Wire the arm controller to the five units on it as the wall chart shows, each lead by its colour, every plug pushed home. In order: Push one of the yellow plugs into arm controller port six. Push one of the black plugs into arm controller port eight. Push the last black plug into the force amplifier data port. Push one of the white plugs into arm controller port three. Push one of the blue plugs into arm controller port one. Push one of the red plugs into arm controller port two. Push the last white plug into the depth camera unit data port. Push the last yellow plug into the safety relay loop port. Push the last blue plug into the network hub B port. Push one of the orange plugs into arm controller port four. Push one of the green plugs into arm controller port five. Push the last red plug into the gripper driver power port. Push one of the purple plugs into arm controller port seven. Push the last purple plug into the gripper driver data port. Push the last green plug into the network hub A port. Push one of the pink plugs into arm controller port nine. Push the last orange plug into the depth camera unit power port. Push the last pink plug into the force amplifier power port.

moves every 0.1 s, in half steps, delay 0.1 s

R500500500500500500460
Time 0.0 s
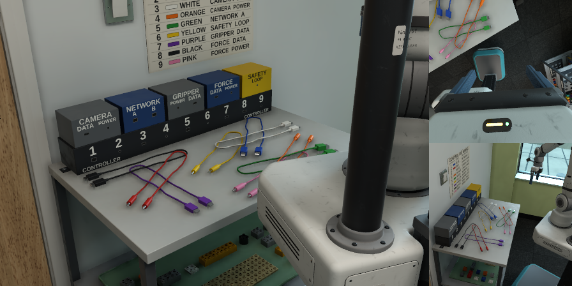C525 R599571517499600500596501529110e579463440

R496500499500498500460
R489500499502492499460
R475500500503484501460
R460498500505476503460
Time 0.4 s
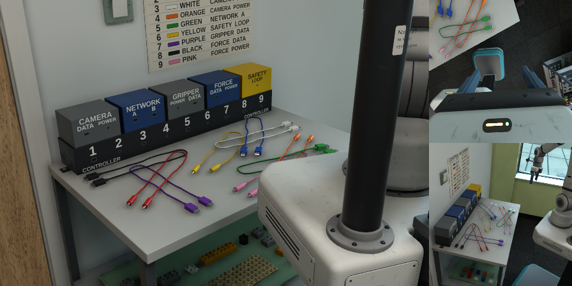C525 R596571517499600501594500534080e578463439

R449498499505468503460
R443498499505464503460
R441500500505462503460
R441500500506462505500
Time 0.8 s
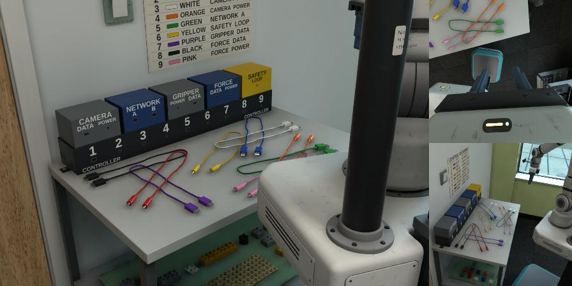C525 R587571517497600504585500553049e577463437

R441500500506462505500
R441498500506462505500
R439500500504462507500
R441500498504462507500
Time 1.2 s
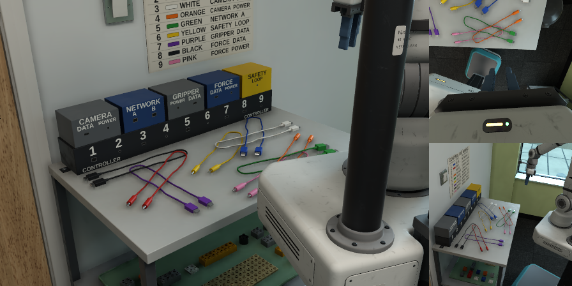C525 R574571517493600507567500575022e576462435

R441500498504462507500
R441498500504462505500
R439498500502464506500
R439500500502464508500
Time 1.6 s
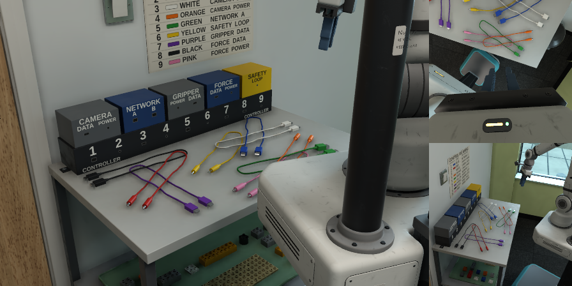C525 R560571517487599506541500591022e574462435

R441500500502462508500
R441498500502462508500
R441498500501462508500
R441500500501462508500
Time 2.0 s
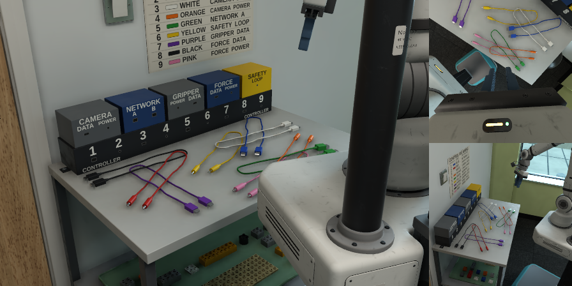C525 R547571517481598503515500599022e573463438

R441500500500462506500
R439498499500462506500
R439498499501462508500
R441498500499462509500
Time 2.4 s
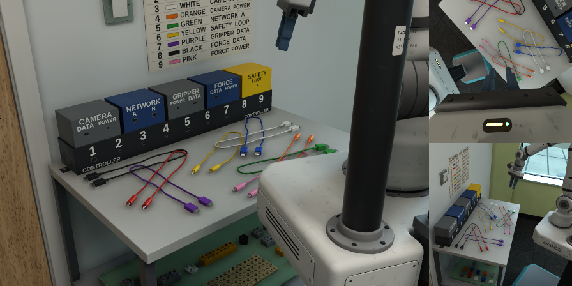C525 R535570517476597497487500599022e571463442

R441498500498462507500
R441500500498462507500
R441500500498462507500
R441498500498464507500
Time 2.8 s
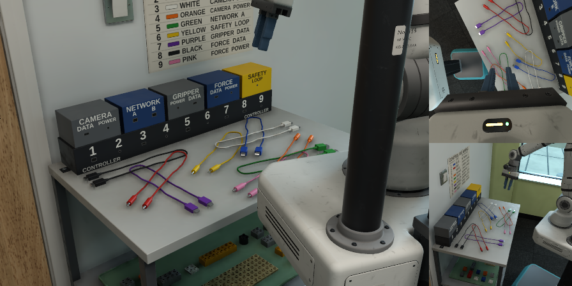C525 R522570517473596489460500592022e566465449

R441500500496464508500
R441500498495462506500
R441498500495462506500
R439498500495462506500
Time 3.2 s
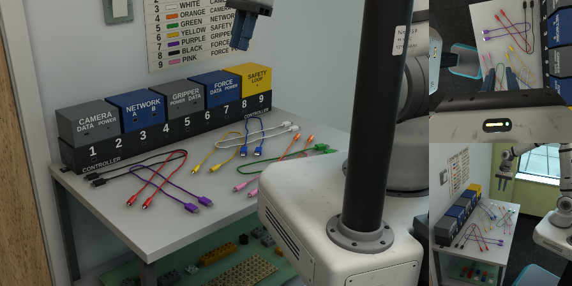C525 R512570517474594480439500580022e562467454

R441500498495462506500
R441500500495462506500
R441498500495464506500
R441498500495464504500
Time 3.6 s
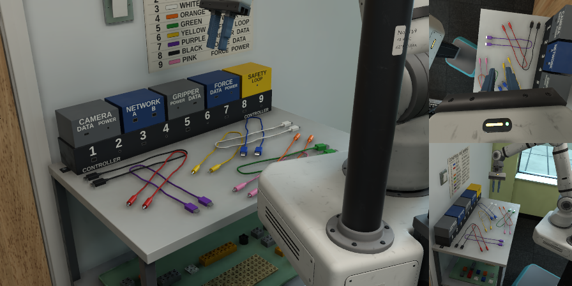C525 R498570517478593469418499557022e553472464

R448500500495466504500
R454500500495472504500
R466500500497480503500
R479498498498486501500
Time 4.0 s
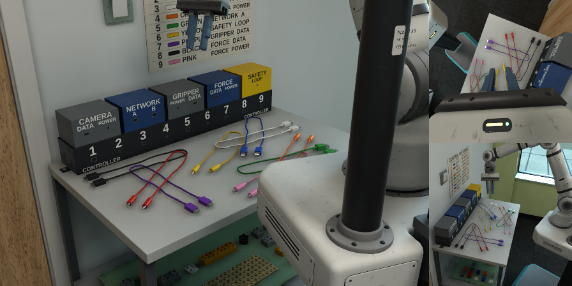C525 R488570517483591462409499540022e547476468

R489498499
R496500499
hold
hold
hold
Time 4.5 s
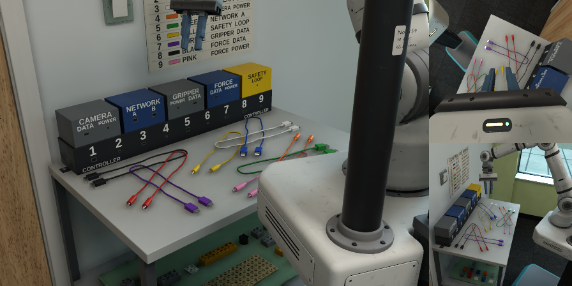C525 R486570516485591461407500536022e544477470

R500502500
R500508500e501510502
R500518500e500520500
R500528500e500530500
R500534500e500536500
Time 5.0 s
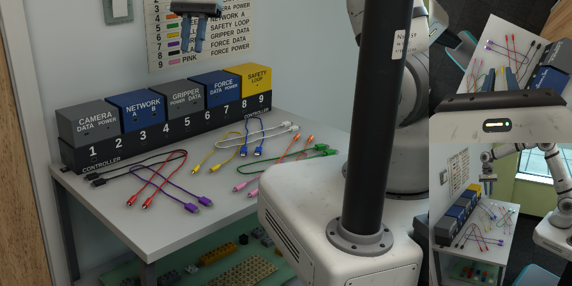C525 R486573517484591461407500536022e544481470

R502544499e501542502
R502552499e499546503
R500552500e499546503
R500548500e499546503
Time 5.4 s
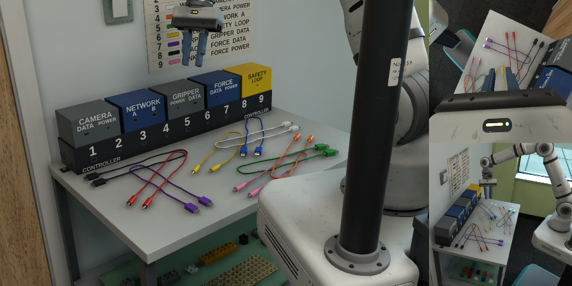C525 R486581517484591461407500536022e544488470

R500544500e501544502
R500544500e501544502
R500544500e500544500
R500540500e500544500
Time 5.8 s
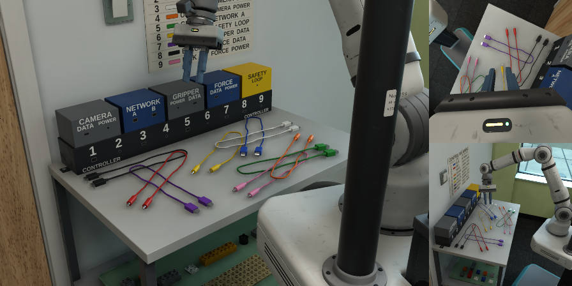C525 R486592517484591461407500536022e544499470

R500542500e500544500
R500544500e500544500
R500544500e500544500
R499544498e500544500
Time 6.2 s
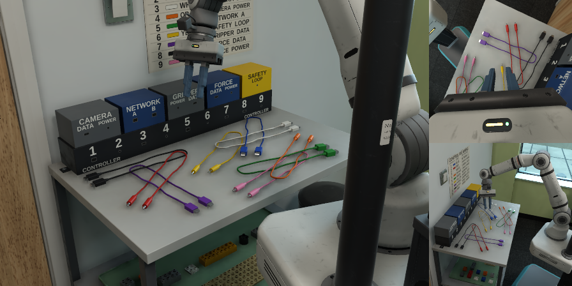C525 R486600517484591461407500536022e544506470

R501542497e500544500
R502542499e500544500
R500544500e501544502
R500542500e500544500
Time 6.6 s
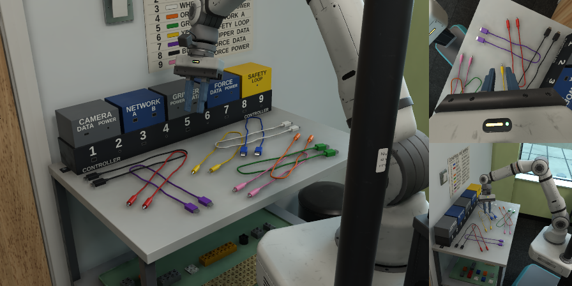C525 R486611517484591461407500536022e544518470

R500542500e500544500
R500540500e500544500
R500544500e501544502
R500542500e500544500
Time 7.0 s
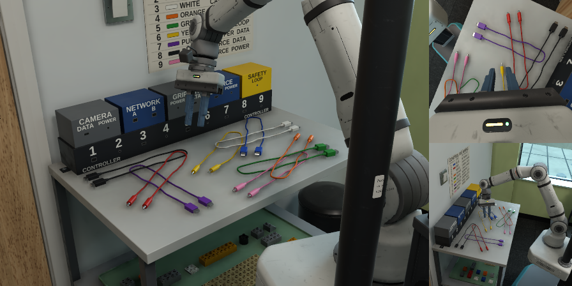C525 R486618517484591461407500536022e544525470

R500544500e501544502
R500542500e500544500
R500544500e500544500
R500542500e500544500
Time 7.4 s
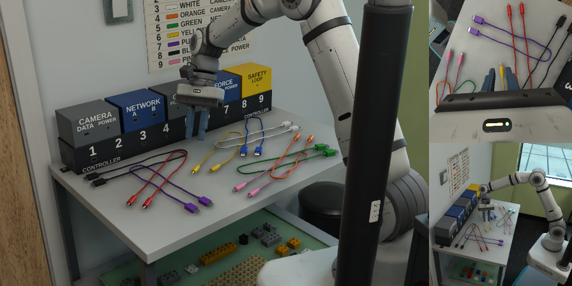C525 R486628517484591461407500536022e544534470

R500538500e502542499
R500530500e503540497
R502520499e503528497
R502510499e502514499
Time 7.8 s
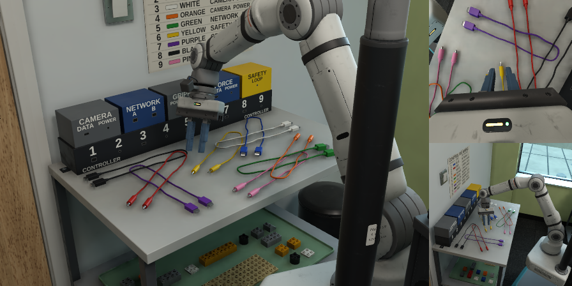C525 R486636517484591461407500536022e545544470

hold
hold
R499514503498498501500
R499528504
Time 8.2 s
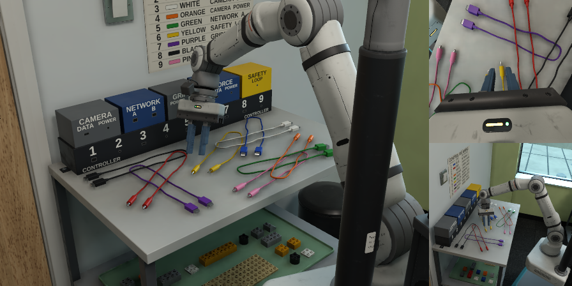C525 R486637517484591461407500536022e545544470

R498538507501496502500
R499540504
R501536502
R500530500
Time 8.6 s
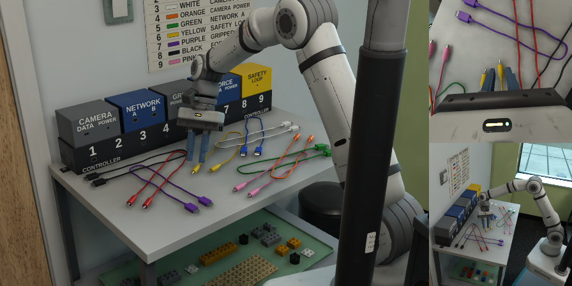C525 R486644518484591461406499534022e543547473

R500520500
R498512501
R500506500
hold
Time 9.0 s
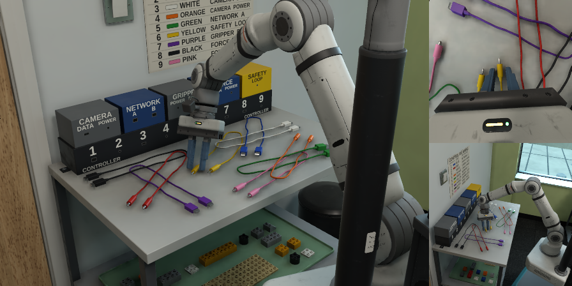C525 R486648518484591461406499534023e542548474

R500502500498500501478
hold
R500502500500500500500
hold
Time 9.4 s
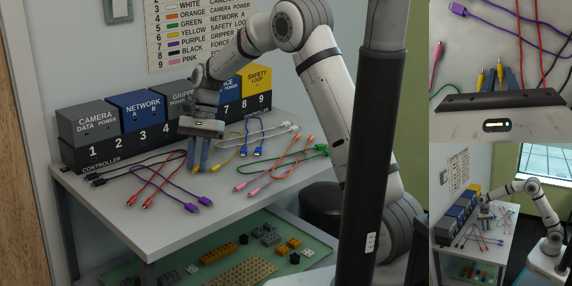C525 R486648518484590460406499534018e542548475

R497502499
hold
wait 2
R500492500
R500484500
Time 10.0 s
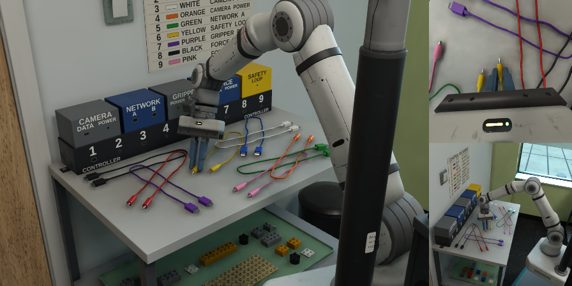C525 R486648518484591460406499534011e542548474

R502480508500508500500
R502482514500516500500
R505484523498526501500
R509488529500532500500
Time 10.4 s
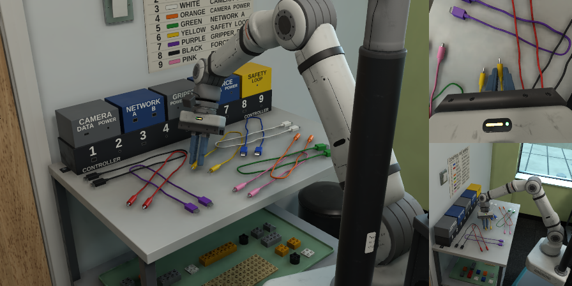C525 R487645519482590461408499539011e543547474

R511492534500536500500
R508492533500538500500
R509494535500538500500
R510496532501538502500
